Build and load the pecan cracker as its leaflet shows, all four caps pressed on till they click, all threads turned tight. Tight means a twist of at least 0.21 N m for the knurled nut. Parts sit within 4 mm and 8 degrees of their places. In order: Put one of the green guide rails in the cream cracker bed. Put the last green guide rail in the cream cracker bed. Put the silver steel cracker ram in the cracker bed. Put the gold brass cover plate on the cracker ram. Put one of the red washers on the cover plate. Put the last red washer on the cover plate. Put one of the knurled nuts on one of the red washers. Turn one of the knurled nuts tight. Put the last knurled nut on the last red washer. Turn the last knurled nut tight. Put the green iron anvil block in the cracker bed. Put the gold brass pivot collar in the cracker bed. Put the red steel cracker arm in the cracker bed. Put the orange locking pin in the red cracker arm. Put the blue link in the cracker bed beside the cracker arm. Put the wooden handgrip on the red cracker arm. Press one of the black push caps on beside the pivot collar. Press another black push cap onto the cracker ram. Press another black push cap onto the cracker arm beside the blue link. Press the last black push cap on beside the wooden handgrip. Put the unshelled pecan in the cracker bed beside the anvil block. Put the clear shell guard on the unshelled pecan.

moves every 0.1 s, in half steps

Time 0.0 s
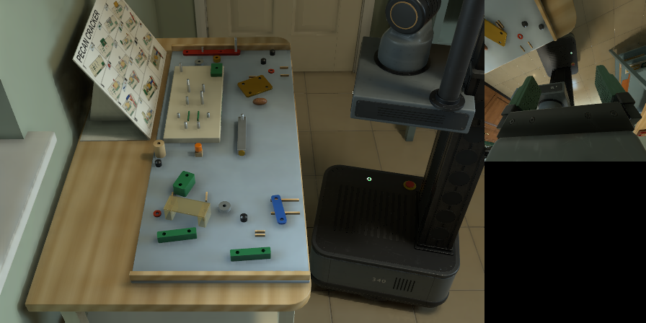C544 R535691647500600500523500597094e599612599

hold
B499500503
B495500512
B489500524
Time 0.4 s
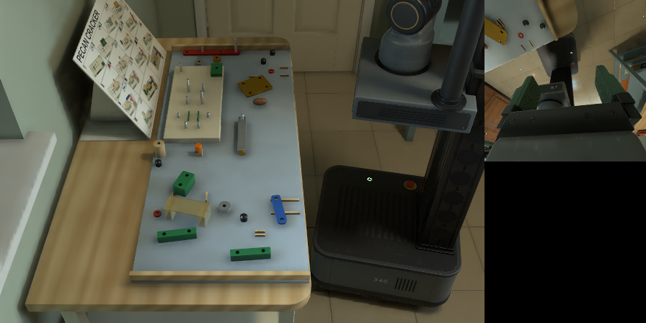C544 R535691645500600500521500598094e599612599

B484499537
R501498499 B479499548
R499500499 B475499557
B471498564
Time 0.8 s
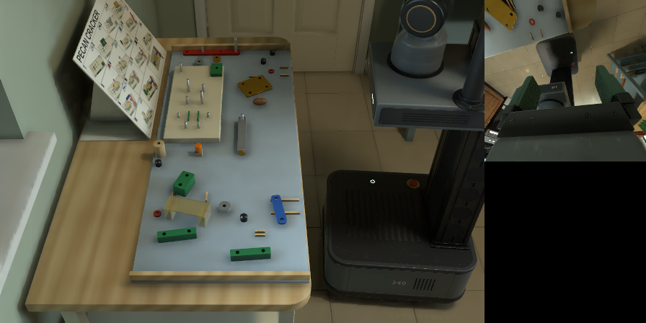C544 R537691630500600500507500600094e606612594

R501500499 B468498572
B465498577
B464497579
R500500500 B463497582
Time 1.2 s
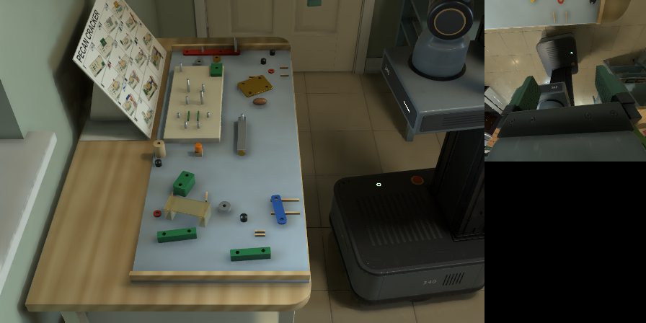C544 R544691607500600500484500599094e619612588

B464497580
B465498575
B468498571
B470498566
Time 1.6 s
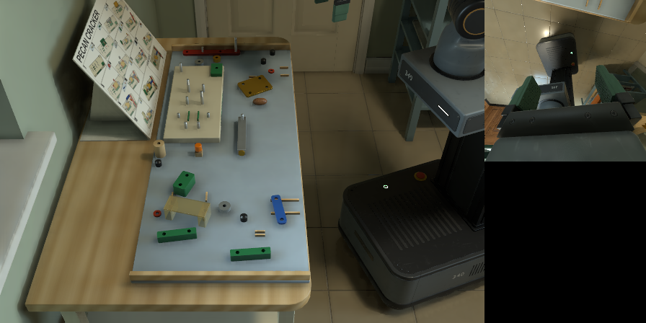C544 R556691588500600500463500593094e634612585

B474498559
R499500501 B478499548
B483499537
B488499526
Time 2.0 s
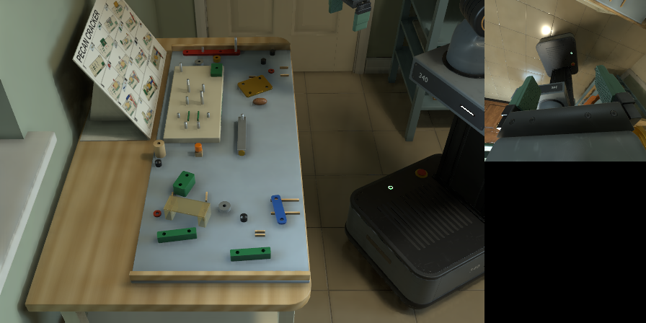C544 R565691578500600500451500587094e644612585

R499500501 B493499515
R499500501 B501500508
B512500514
B525500528
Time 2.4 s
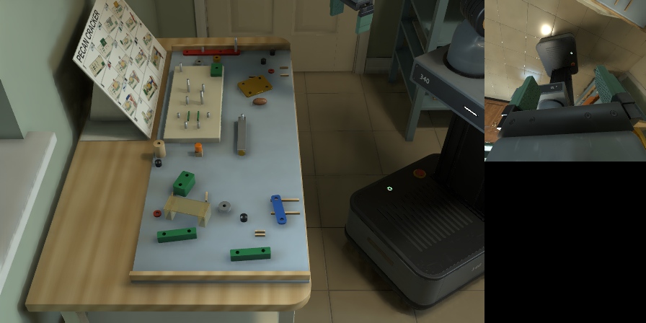C544 R564690573500600500448500585094e644612584

B538501545
B549502559
R498500496 B557503568
B562504573
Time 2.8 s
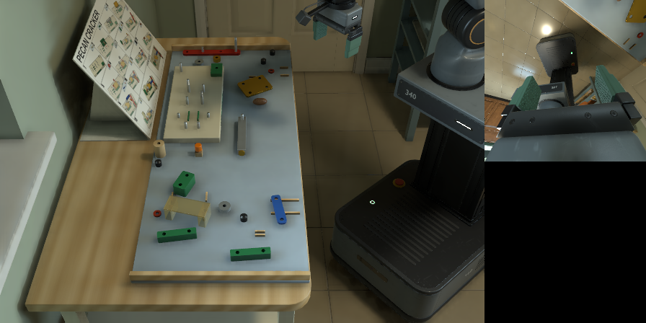C544 R552691543500600500434500576094e630612570

R500500497 B565505575
B564505574
B561504568
B554503560
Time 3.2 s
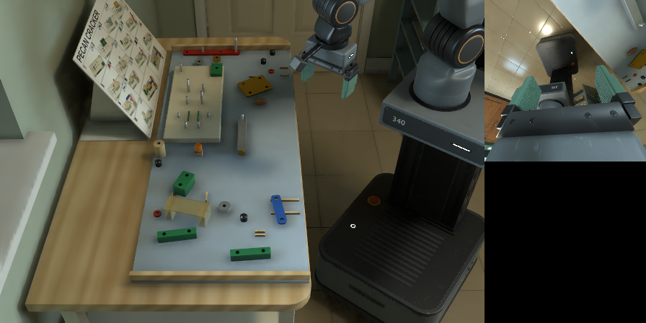C544 R544691504500600500420500560094e615612546

B544502549
B533502537
R502500504 B519501521
B507501505
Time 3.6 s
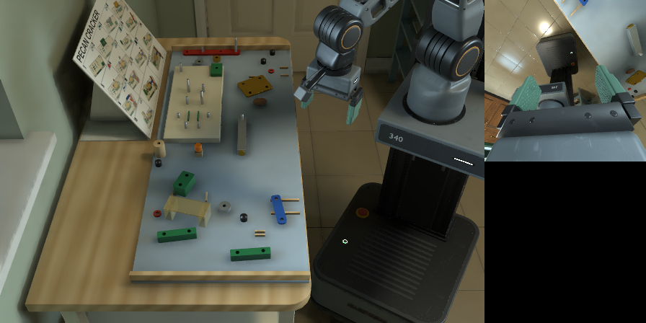C544 R543691485500600500415500552094e609612531

R500498506 B502501491
B503501482
B505501472
R497500500 B507500463
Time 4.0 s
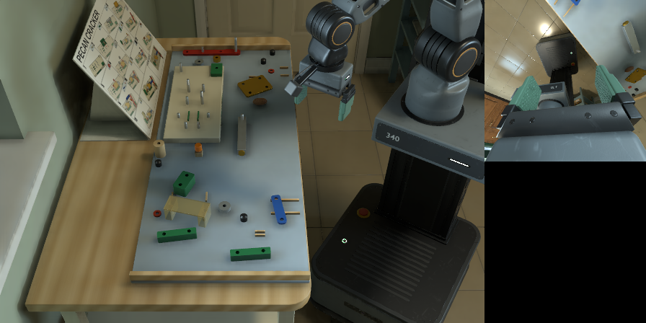C544 R539691489500600500418500557094e607612531

B509500454
B511500447
B513500439
B514500432
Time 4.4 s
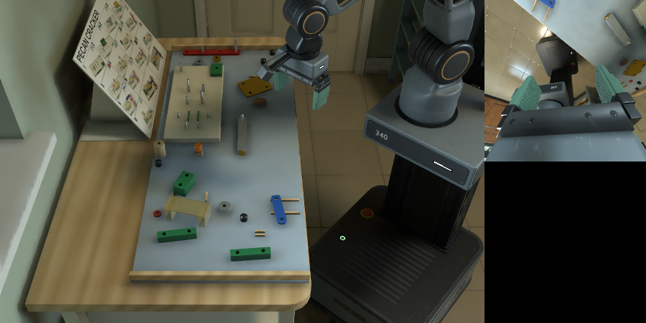C544 R527691500500600500428500569094e602612531

R499500501 B515500425
B516499420
B517499416
B518499414
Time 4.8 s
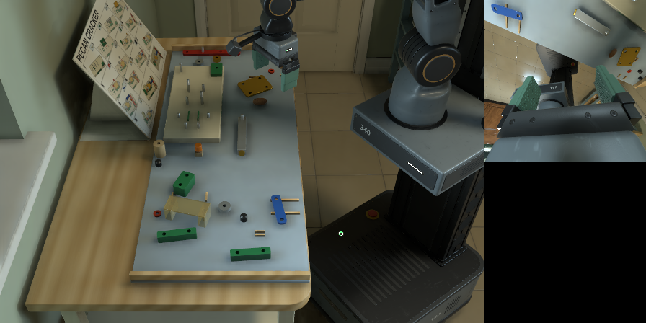C544 R514691519500600500445500584094e594612532

B518499414
B518499413
B518499413
B517499416
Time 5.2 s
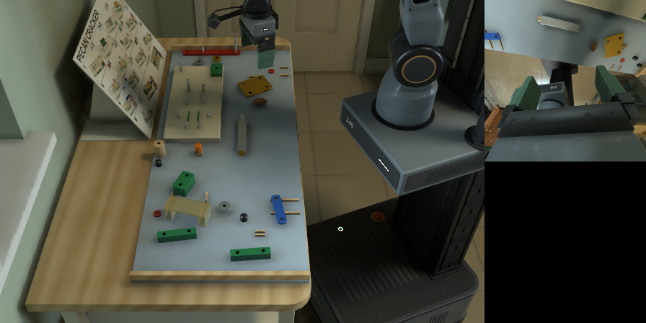C544 R505691542500600500467500594094e585612534

B516499419
R501500501 B515499424
B515499430
R500500500 B514499437
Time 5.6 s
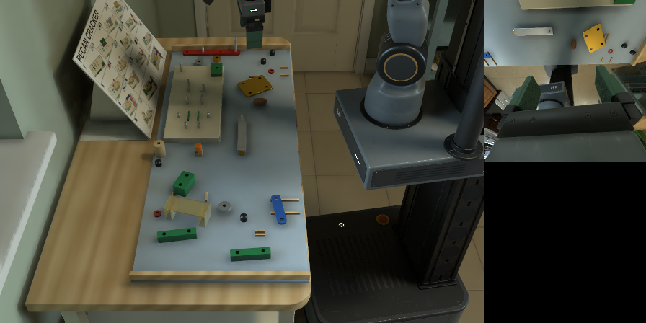C544 R502691563500600500488500599094e579612539

B512500445
B509500454
R501500499 B507500463
B506500473
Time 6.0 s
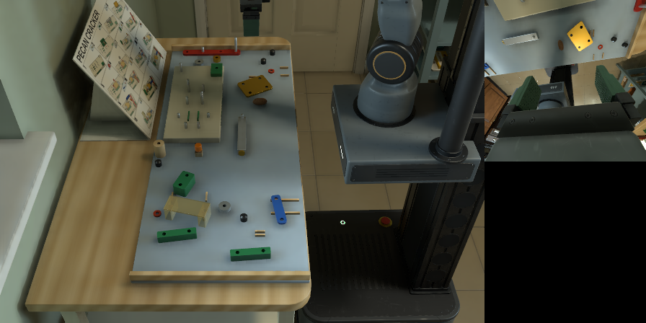C544 R502691575500600500500500600094e575612542

R499500499 B504500484
R499500499
hold
hold
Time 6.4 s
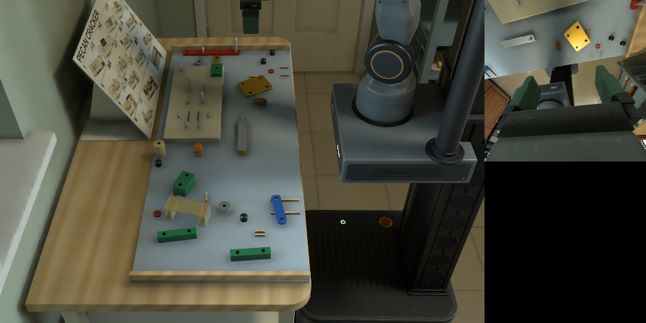C544 R502691577500600500502500600094e574612543

hold
hold
hold
R499508475500500500460 B500500500
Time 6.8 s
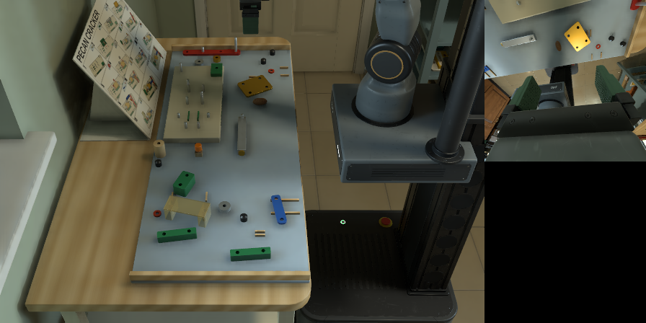C544 R502691576500600500502500600094e574612543

R498518446500500500460
R499526419500498500460
R499532404
R499536395500498500460
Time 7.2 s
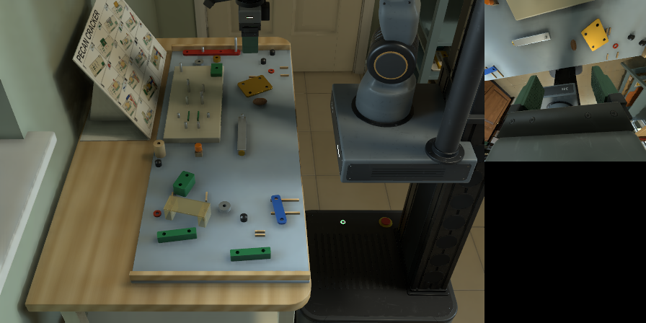C544 R502697559500600501501499600077e576612540

R497536391500498500460
R499536390497498500460
R499538390497498500500
R499538390
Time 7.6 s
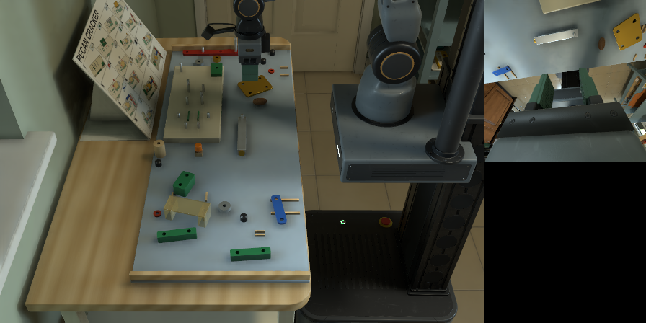C544 R501705536500600501500499600041e575612538

R497536388500496500500
R497538388
R499538390
R497538388497498500500
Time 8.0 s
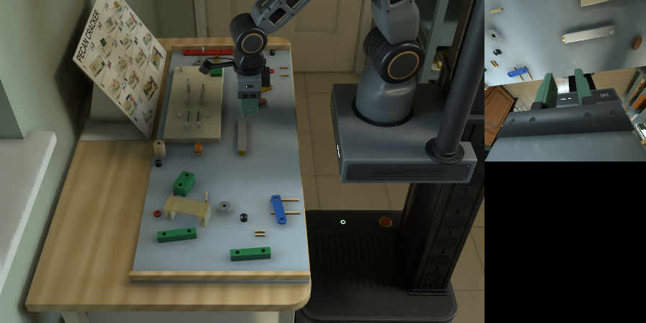C544 R501712513500600501498499600032e568614532

R497536388
R496538390
R496538390499498501500
R496538390
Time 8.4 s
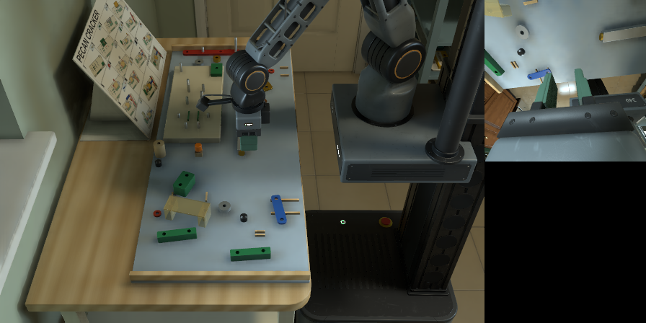C544 R500720489500600501497499600032e559618523

R497538388499496499500
R497538388
R497538388
R497538391499498501500
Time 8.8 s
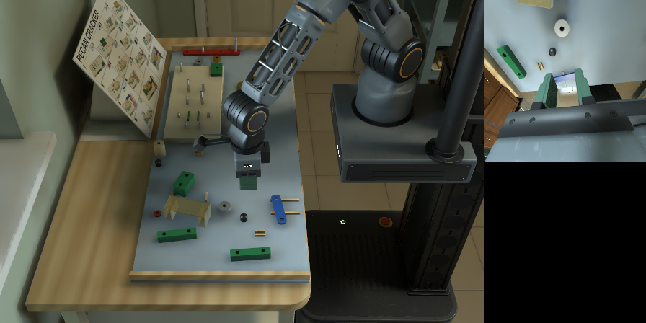C544 R499728466501600501495499600032e551625510

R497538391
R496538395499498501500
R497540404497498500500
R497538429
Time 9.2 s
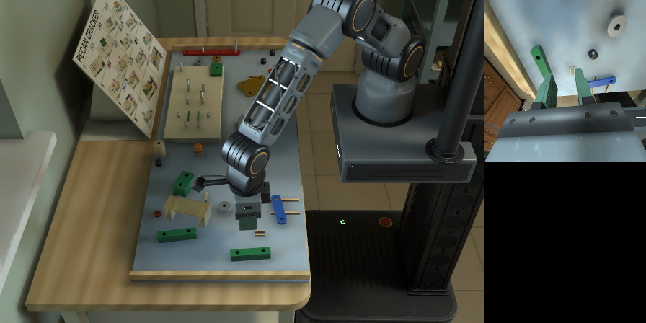C544 R499736445500600500494500600032e547636496

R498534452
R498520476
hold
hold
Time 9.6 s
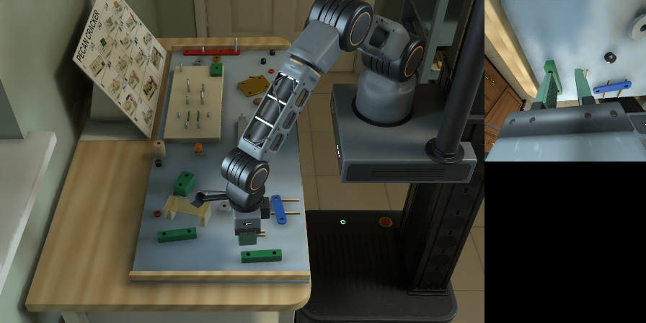C544 R499740441500600500494500600032e545641492

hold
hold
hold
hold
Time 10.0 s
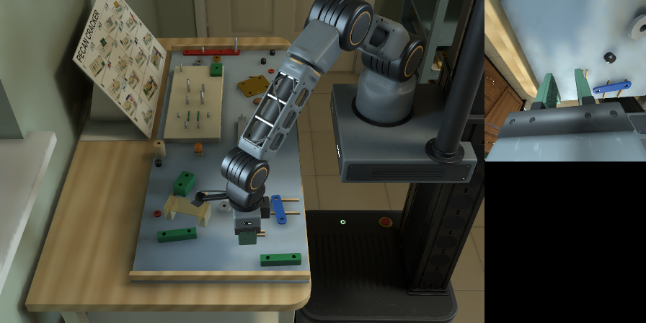C544 R499740441500600500494500600032e545641492

R519500488
R540502477
R555504467501502501500
R560508465500504500500
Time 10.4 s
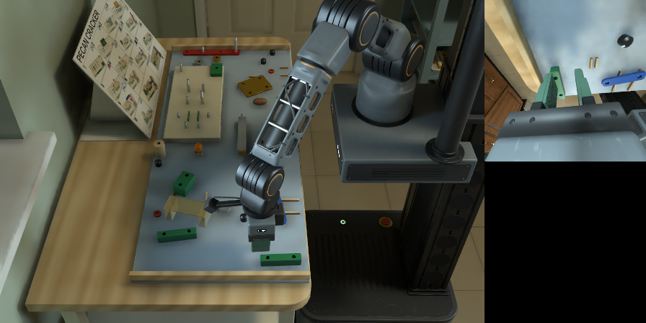C544 R507740436500600500495500600032e548640490

R548516471
R533520482500502500500
R517514491
hold
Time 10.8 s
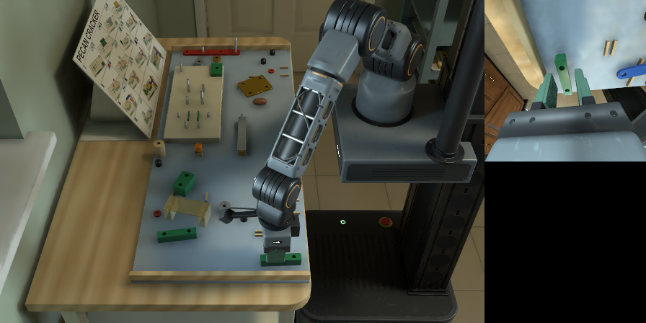C544 R513743432500600500496500600032e551641487

R500500500
hold
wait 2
R508492500
R517486497501502499500
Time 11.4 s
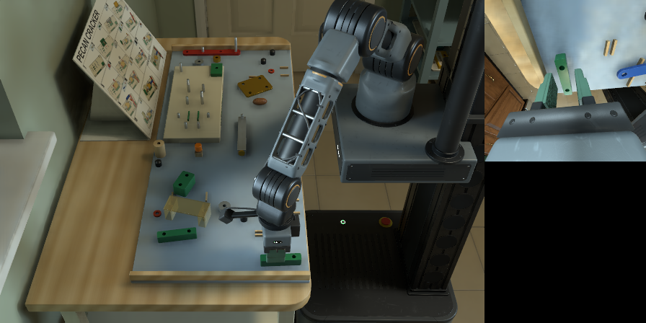C544 R514743432500600500496500600032e552641487

R517496497
R511510497
R506512500
hold
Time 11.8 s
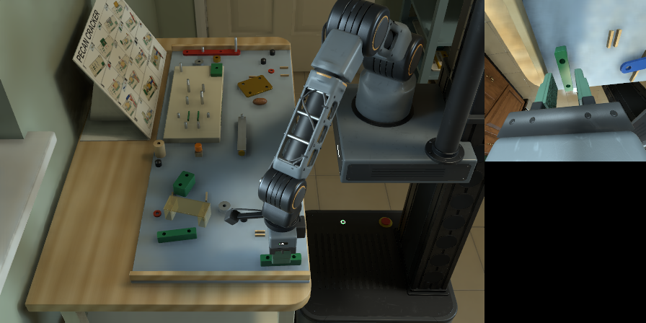C544 R516743431500600501497499600032e553641486

hold
hold
hold
R501506501499500501500
R503512500
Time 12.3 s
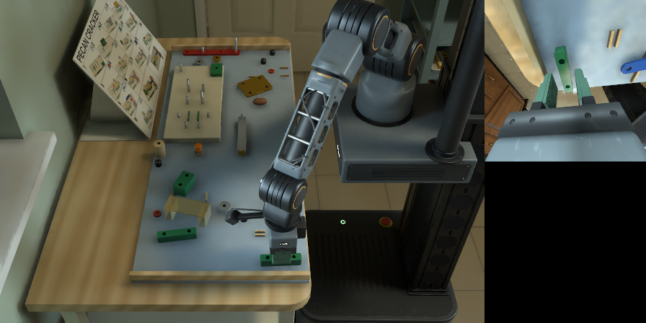C544 R517744432500600500497500600032e553641486

R503520500
R500524500
R499522501
R500516500
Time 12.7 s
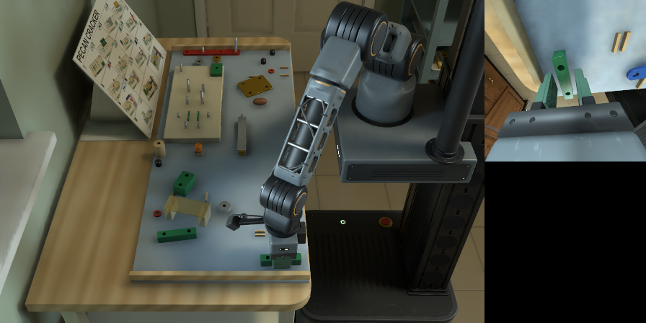C544 R517749432500600500497500600032e552643485

hold
R500502500
R499500501497500500467
hold
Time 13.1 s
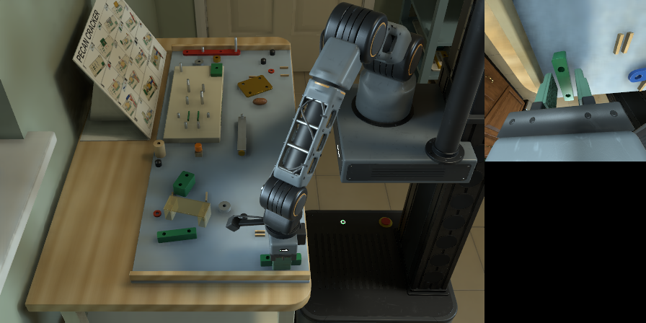C544 R517749432500600499497501600032e552643484

R500500500500500500500
hold
hold
hold
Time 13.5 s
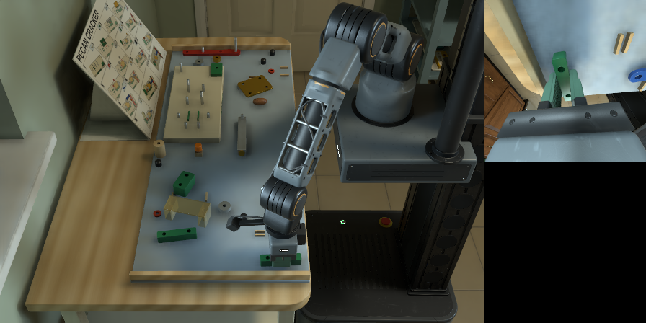C544 R517749432500600499497501600017e552643484

hold
hold
R500476503
R498452511500498500500
R486444539500488500500
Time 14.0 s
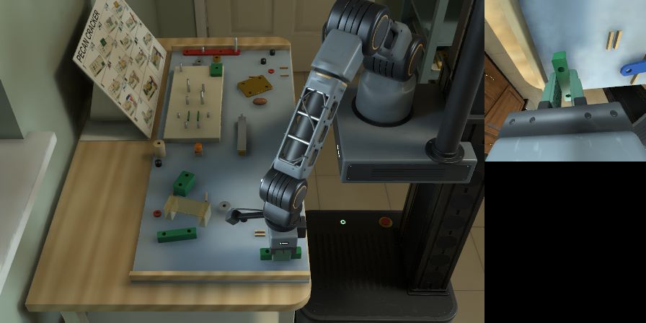C544 R516743433499600499495501600017e553640486

R476452570500478500500
R467468595500470500500
R464480606500468500500
R462488612501466499500
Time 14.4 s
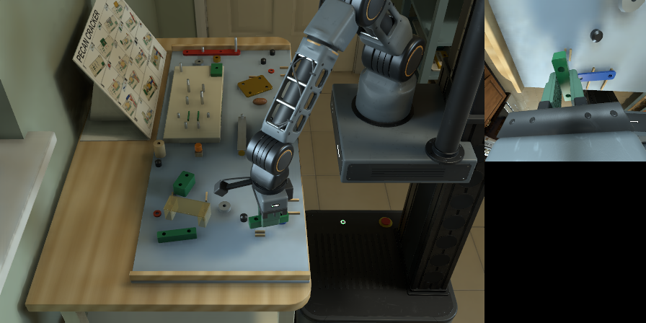C544 R510738453500600499474501597017e552631498

R460490610503464500500
R460490610501464501500
R461490609501466501500
R462492612500466500500
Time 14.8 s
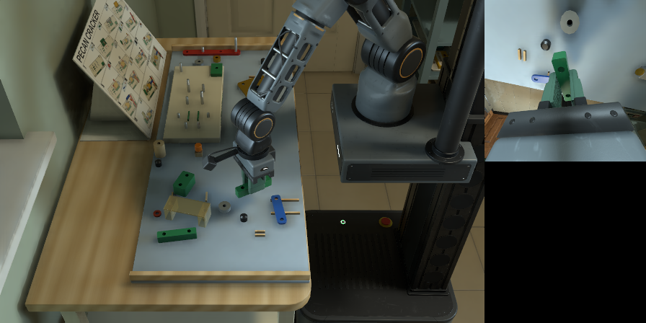C544 R502736476500600499451501587017e550626510

R462492612500466500500
R460490610501464501500
R461490609501464501500
R460492610503464500500
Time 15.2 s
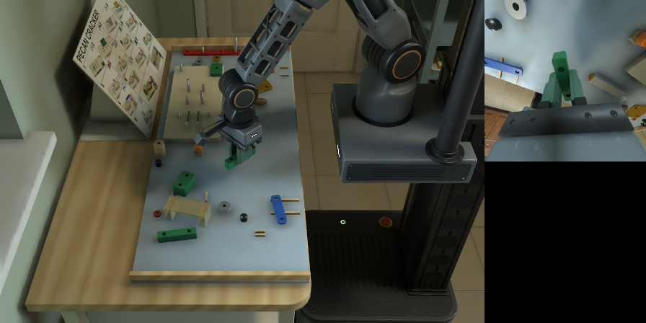C544 R494734499500600499430501572017e548623520

R462492612503466500500
R460490610500466500500
R460490610500466500500
R460492610501464501500
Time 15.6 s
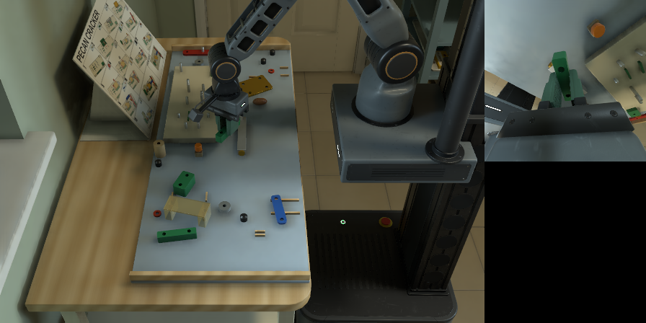C544 R486732522500600499415501552017e546623530

R460492610501464501500
R460490610501466501500
R460490610501466501500
R460490610503464500500
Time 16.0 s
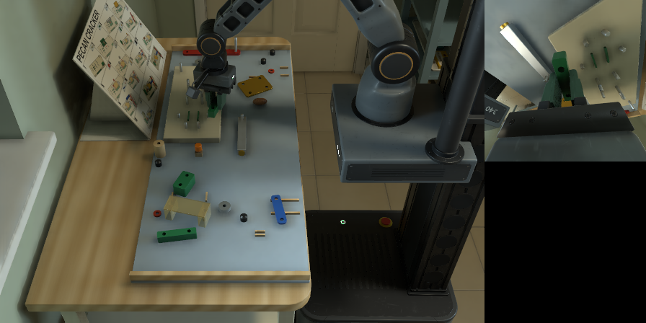C544 R478731545500600499404500529017e542625539

R460492610501466499500
R460494605500468500500
R465500596500470500500
R473506576501476501500
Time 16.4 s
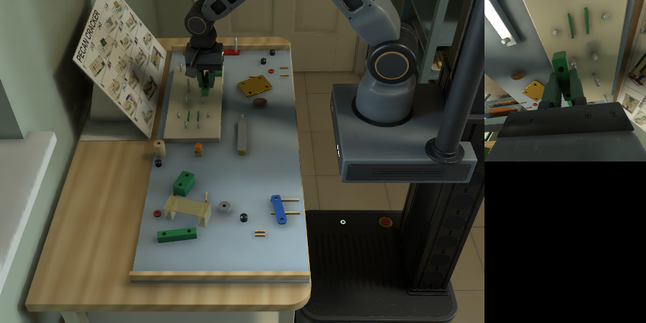C544 R471730566501600499400501506017e537630549

R479512555501482501500
R488510527
hold
hold
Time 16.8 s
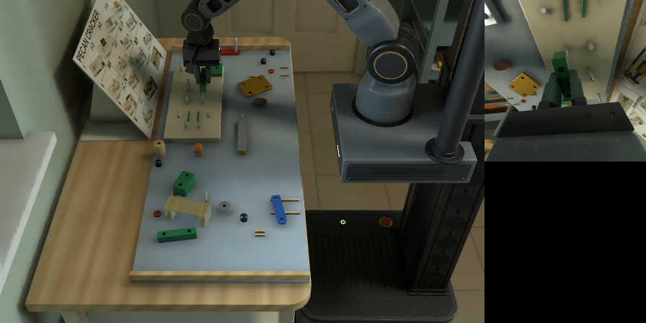C544 R469732571500600500400500501017e535633552

hold
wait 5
R494502500
R489506498
R491510497
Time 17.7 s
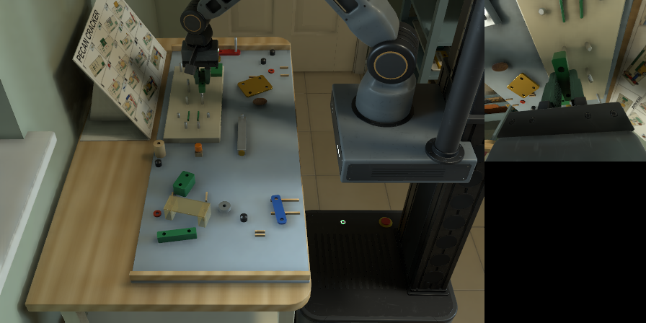C544 R468732571500600500400500501017e534634552

R496510499
R500516500
R500524500
R500530500
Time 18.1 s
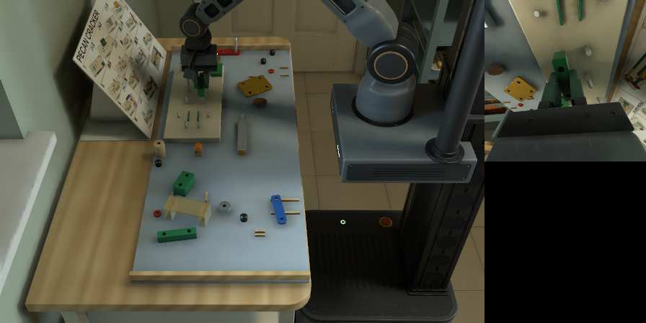C544 R467736571500600500400500501017e532635553

R500530500
R500528500
R500526500
R500520500
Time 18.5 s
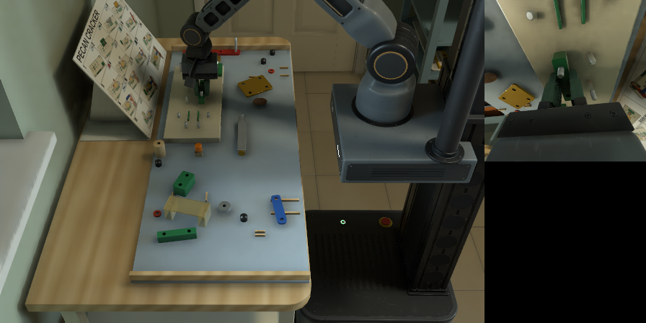C544 R467743571500600500400500501017e529638553

R500514500
hold
hold
R500500500501500499510
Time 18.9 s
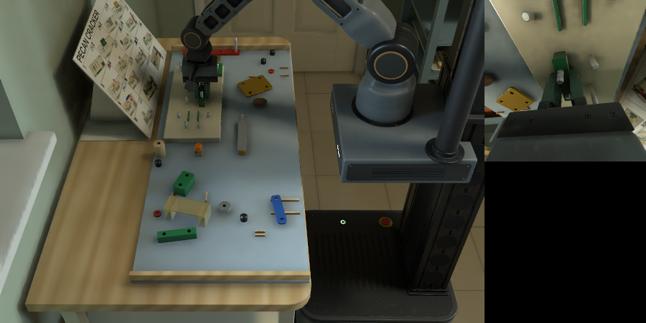C544 R467744571500600500400500501017e528639554

R500500500501500499509
hold
hold
hold
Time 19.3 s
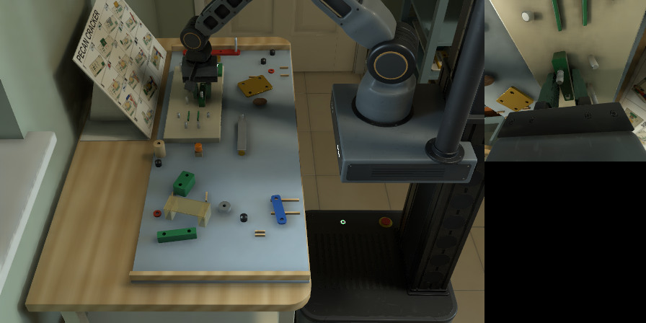C544 R467744571501600500400501501026e528640553

hold
hold
hold
R501482501
R501460501500500500505
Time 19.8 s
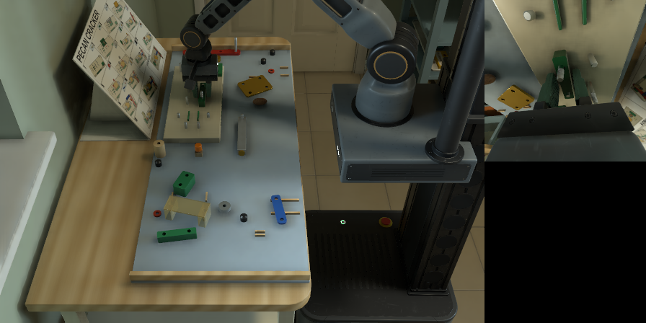C544 R467742571501600501400501501026e529639553

R500434500
R500422492500502500500
R497426465500512500500
R496442431500524500500
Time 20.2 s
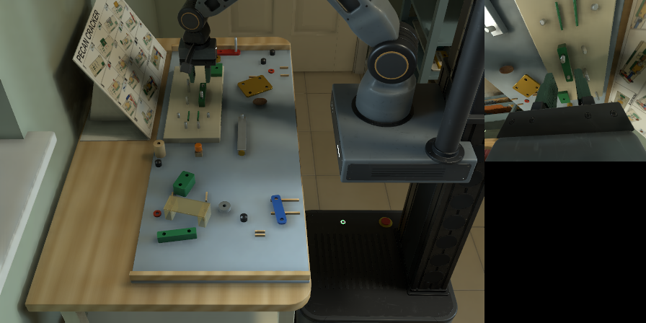C544 R467727566500600501400500507031e535632550

R494470407500532500500
R493494396500534500500
R493506393499536499500
R493510393499536499500
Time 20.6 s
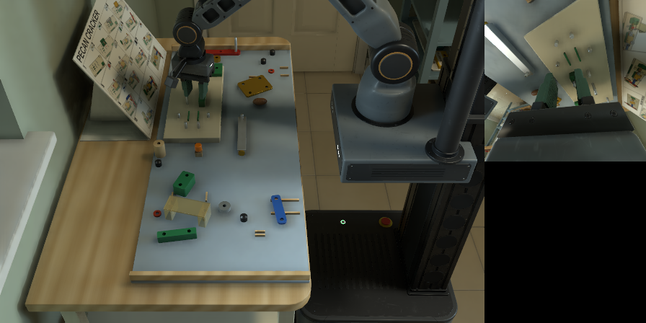C544 R465725544501600500405500531031e536630541

R495510391499536501500
R493512390499538501500
R495510391500538500500
R493510393500536500500
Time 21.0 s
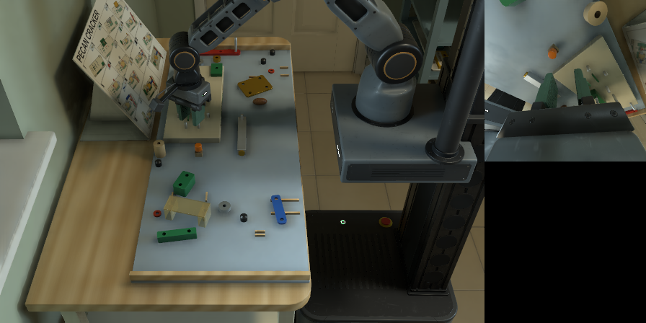C544 R464728521500600501417500556031e534631532

R493510393500536500500
R493510393499536501500
R493510393499538501500
R493510393497538500500
